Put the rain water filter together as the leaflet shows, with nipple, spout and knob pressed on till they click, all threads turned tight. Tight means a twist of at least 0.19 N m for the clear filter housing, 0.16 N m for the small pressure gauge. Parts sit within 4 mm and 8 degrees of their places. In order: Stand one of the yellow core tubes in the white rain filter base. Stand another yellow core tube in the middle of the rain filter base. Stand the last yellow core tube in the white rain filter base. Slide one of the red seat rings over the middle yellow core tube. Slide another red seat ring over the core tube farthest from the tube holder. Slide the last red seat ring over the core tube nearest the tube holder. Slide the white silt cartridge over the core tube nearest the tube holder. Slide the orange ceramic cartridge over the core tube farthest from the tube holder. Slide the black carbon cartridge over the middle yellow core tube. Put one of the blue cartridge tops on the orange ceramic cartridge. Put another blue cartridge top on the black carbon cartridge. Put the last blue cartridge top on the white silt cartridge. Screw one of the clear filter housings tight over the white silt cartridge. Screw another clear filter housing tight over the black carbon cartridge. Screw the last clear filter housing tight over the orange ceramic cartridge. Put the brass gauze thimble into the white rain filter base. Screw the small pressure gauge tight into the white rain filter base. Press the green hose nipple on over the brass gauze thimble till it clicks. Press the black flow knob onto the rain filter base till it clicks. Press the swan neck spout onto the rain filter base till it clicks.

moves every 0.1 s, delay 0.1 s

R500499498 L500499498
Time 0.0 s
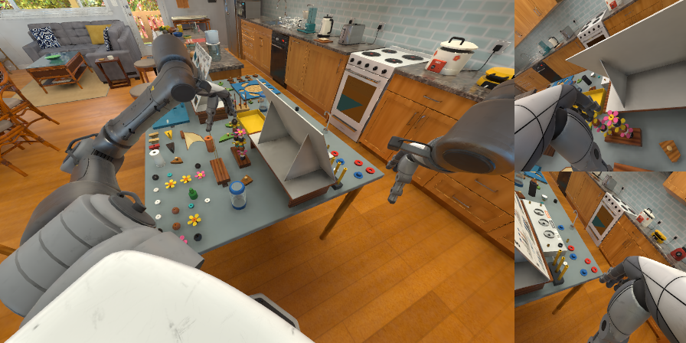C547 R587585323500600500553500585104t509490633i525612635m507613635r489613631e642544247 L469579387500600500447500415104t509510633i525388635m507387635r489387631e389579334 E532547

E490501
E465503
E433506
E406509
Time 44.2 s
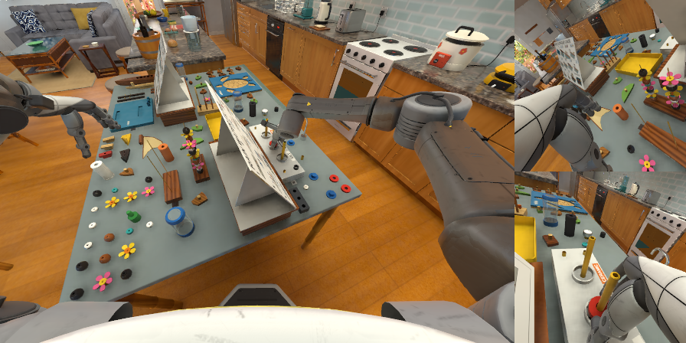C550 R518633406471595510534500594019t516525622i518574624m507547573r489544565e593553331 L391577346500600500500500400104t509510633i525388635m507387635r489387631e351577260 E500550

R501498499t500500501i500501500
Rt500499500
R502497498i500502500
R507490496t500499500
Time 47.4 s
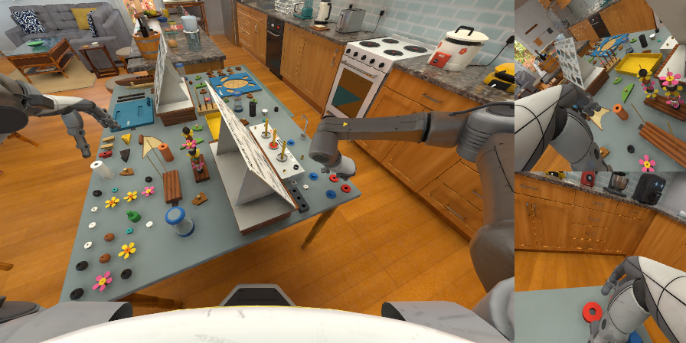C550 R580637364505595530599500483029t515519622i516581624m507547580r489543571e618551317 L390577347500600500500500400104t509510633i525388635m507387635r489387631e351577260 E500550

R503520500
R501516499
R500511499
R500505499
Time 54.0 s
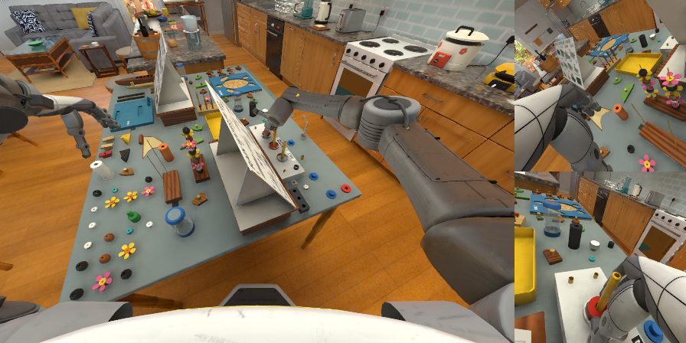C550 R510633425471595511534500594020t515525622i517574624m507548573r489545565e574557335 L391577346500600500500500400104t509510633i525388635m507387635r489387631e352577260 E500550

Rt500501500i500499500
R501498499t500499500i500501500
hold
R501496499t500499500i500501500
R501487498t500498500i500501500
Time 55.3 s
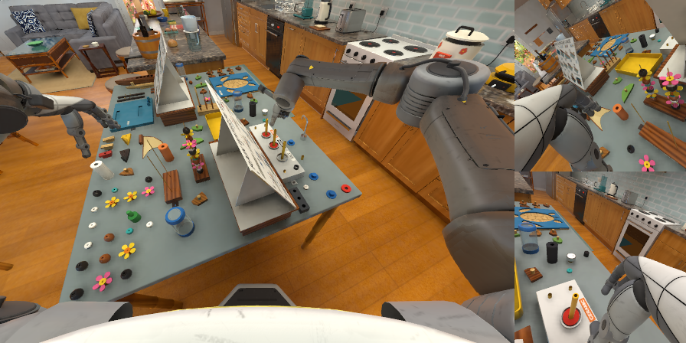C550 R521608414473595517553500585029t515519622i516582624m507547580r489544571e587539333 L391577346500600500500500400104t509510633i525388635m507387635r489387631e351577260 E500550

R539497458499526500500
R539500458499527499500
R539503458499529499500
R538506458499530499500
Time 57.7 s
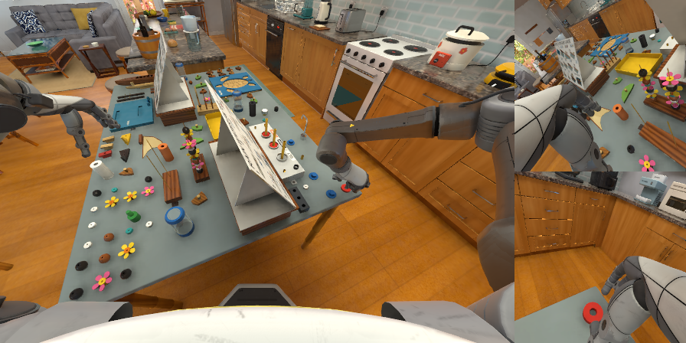C550 R589638351515595526587500450029t515519622i516582624m507547580r489543571e618542317 L390576347500600500500500400104t509510633i525388635m507387635r489387631e351577260 E500550

R503520499
R501515499
R500511499
R500506499
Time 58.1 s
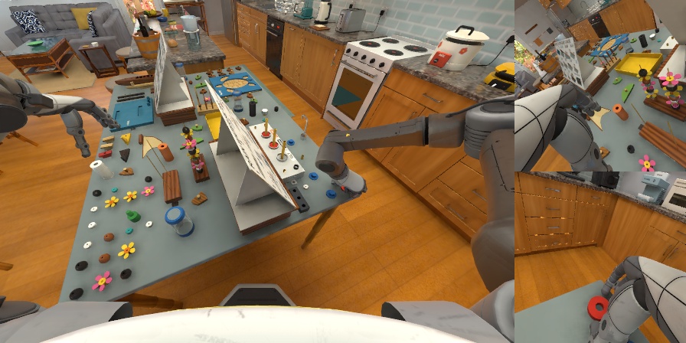C550 R591646352516595527587500451029t515519622i516582624m507547580r489543571e617548318 L390576347500600500500500400104t509510633i525388635m507387635r489387631e351577260 E500550

hold
R501503499t500500501
hold
Rt500501501i500498500
Rt501505501i501495500
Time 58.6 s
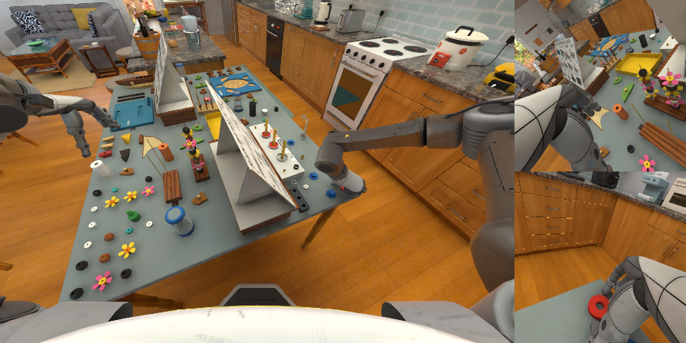C550 R591646352516595527587500451029t515519621i517582623m507547580r489543571e617548318 L391576347500600500500500400104t509510633i525388635m507387635r489387631e351577261 E500550

R501504499
Ri500495500
Rt501504501i500495501
hold
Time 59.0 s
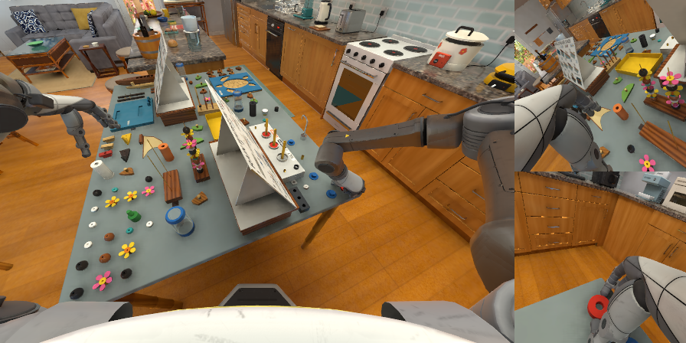C550 R591646352516595528587500451024t515522622i517577623m507547580r489543571e617548318 L391576347500600500500500400104t509510633i525388635m507387635r489387631e352577261 E500550

Rt501504500i501496500
Rt500501500i500495500
R501502499t500502500i500498499r500500499
R500496500t500505500i500496499m500500497r500500497
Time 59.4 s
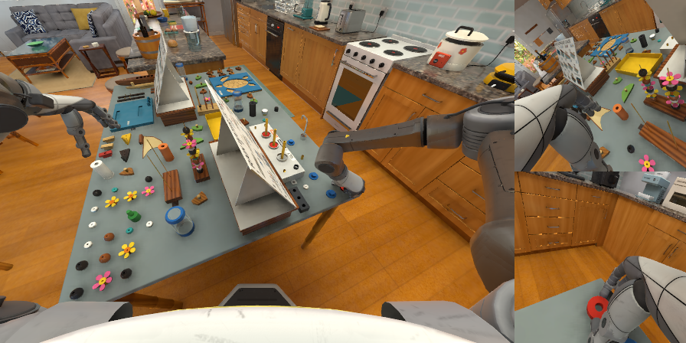C550 R591646352516595527587500451021t515523621i518573623m507547580r489543571e617548318 L391576347500600500500500400104t509510633i525388635m507387635r489387631e351577261 E500550

R497488502500497500500t500505500
R486477507500489500500m500500496r500500497
R474470513500480500500t500502500i500498500m500500497r500500497
R466466517500473500500m500500497r500500497
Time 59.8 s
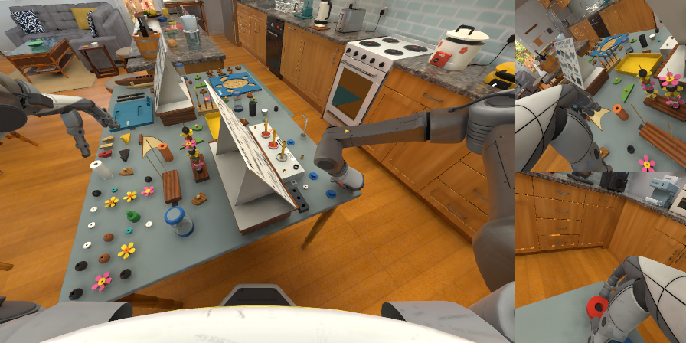C550 R586640354512595529592500461020t515524622i517574623m507547576r489544568e616545318 L390576347500600500500500400104t509510633i525388635m507387635r489387631e351577260 E500550

R464465518500470500500r500501498
R465465519500467500500t500503500i500497499
R465466519500465500500e492469501
R465467519500465500500e494470499
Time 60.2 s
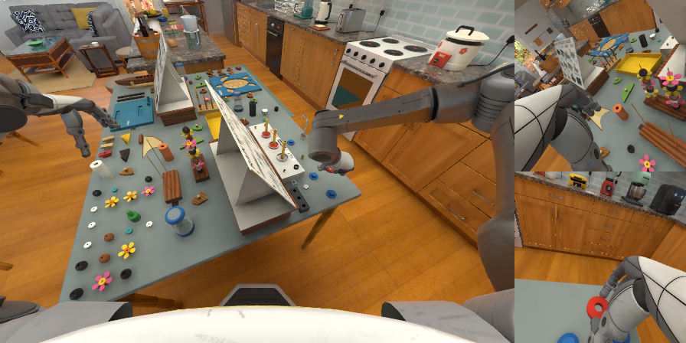C550 R570625362498595531600500506020t515524622i517574624m507547574r489544565e612534320 L391576347500600500500500400104t509510633i525388635m507387635r489387631e351577260 E500550

R464468520500464500500e498473496
R463470521500464501500t500504499i500496499m500500499e501478494
R462472522500464501500t501505499i501495499r500500499e501481494
R460475523501465501500m500501498r500501498
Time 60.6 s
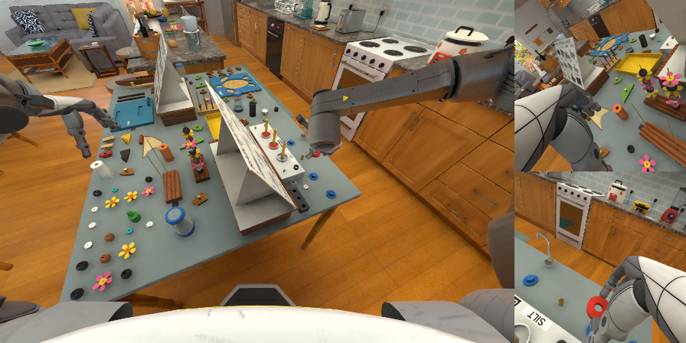C550 R553612371483595525583500556020t515524622i517573624m507547573r489545565e610522319 L391577347500600500500500400104t509510633i525388635m507387635r489387631e351577260 E500550

R458479524501467501500t500506499m500501498r500501498
R457485525500469501500t500506499m500501498r500501498
R457491525500472501500t500505499i500495499m500500498
R469504518500481502500t500504499i500496499
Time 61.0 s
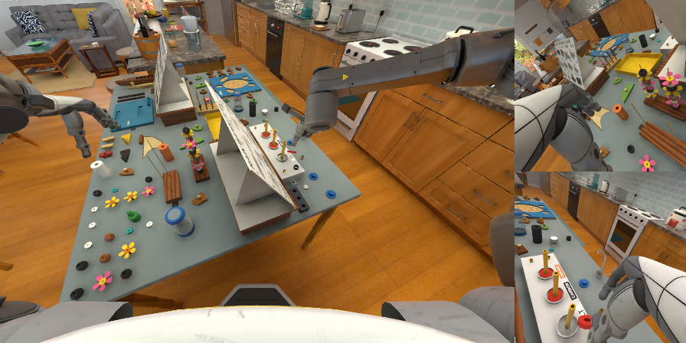C550 R534605382474596514547500588013t516529622i518569623m507548571r489546563e607518320 L390577347500600500500500400104t509510633i525388635m507387635r489387631e351577260 E500550

R483515510501490502500t500500501i500501501m500499510r500498509
R495512503t500502501i500499501
Rt500503501i500497501
Rt501505500
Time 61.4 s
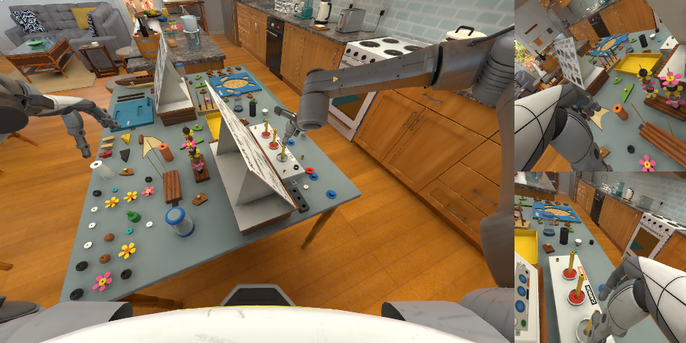C550 R527608385471595511534500594009t516531622i518567623m507547579r489544571e604521323 L391577347500600500500500400104t509510633i525388635m507387635r489387631e351577260 E500550

R501500499t501505500i501495500
Rt501505500i501495500
R501499499t501505500i501495500
Rt501505500i500495500
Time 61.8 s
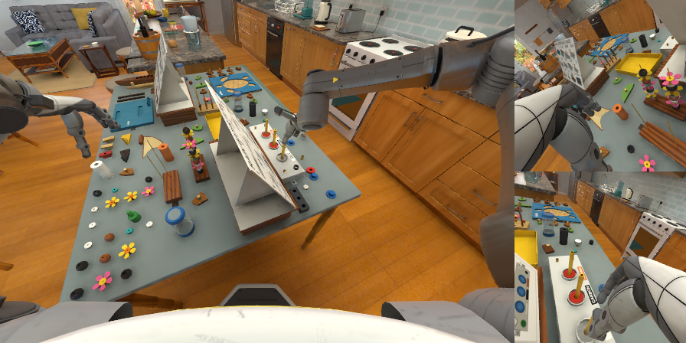C550 R527609386471595511534500594000t518537622i519561624m507547580r489544571e604522323 L391577347500600500500500400104t509510633i525388635m507387635r489387631e351577260 E500550

Rt501505500i500495500
Rt501505500i500496500
Rt501505500
Rt500502499i500497498m500500499
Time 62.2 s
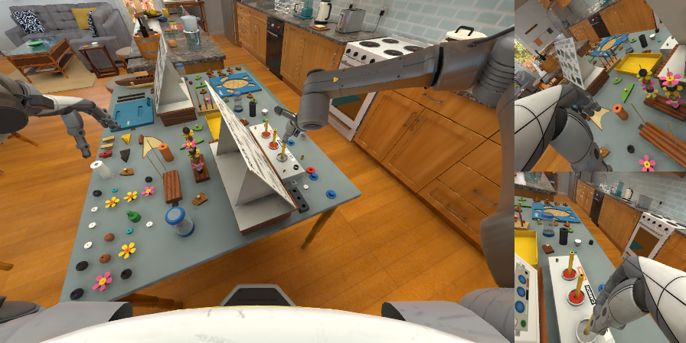C550 R527608385471595511534500594000t518543623i519557624m507547580r489544571e604521323 L391577347500600500500500400104t509510633i525388635m507387635r489387631e351577260 E500550

R502499498500502500500t500503499i501496498r500500499
R508499495500509500500t499495499i500504499
R514500492500517500500t497484500i498517500
R518503490500526500500t496477500i497525500m500500501r500500501
R520506489500532500500
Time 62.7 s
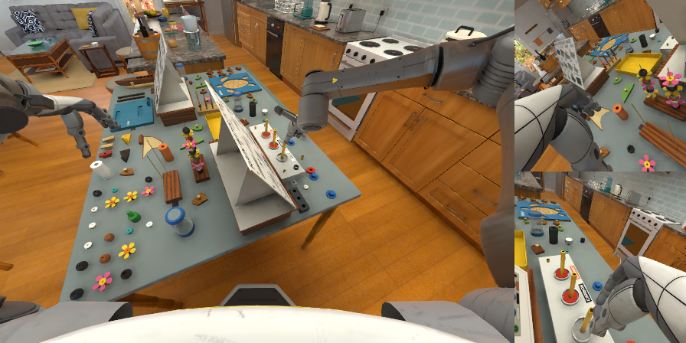C550 R530608384472595514546500589001t518538622i519562623m507547579r489544570e604521323 L391577347500600500500500400104t509510633i525388635m507387635r489387631e351577260 E500550

R518509489500534500500
R516511490500534499500
R515513491500534499500
R514514492500535499500e477515513
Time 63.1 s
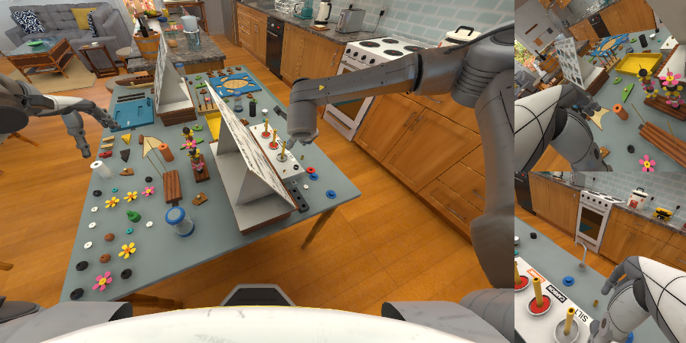C550 R538612380482595526582500557028t515520622i517582624m507547580r489544572e598525327 L391577347500600500500500400104t509510633i525388635m507387635r489387631e351577260 E500550

R513514492500535500500
R513515492500535500500
R513516492499534500500
R513516493499534500500
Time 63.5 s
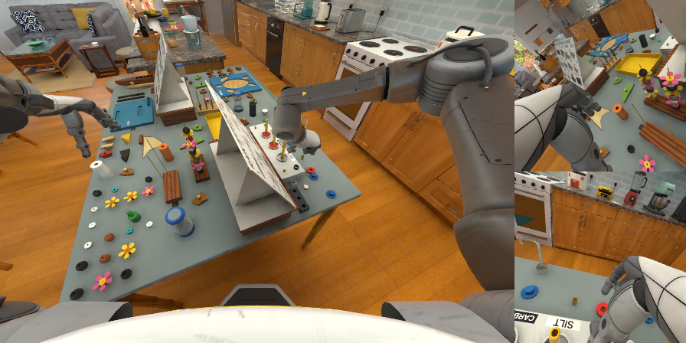C550 R544618378497595532600500509028t515520622i517582624m507547580r489544572e590532331 L391577347500600500500500400104t509510633i525388635m507387635r489387631e352577260 E500550

R514517493500534499500e483519507
R515519493500531499500e486515505
R515519495500522500500e495515502
R513518497500513501500
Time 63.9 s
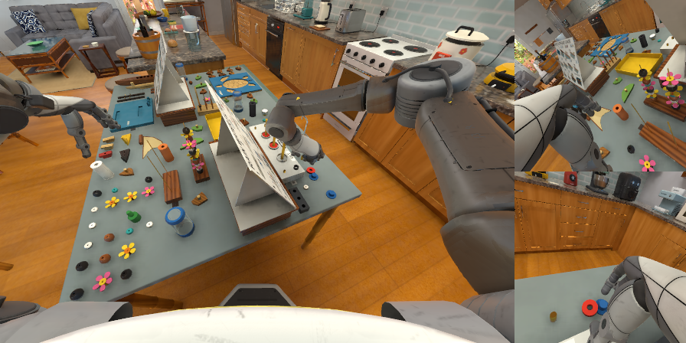C550 R550626375513595529592500461028t515520622i517582624m507547580r489544572e584540334 L391577347500600500500500400104t509510633i525388635m507387635r489387631e351577260 E500550

R509511498
R504503499500501500500
R501499499
hold
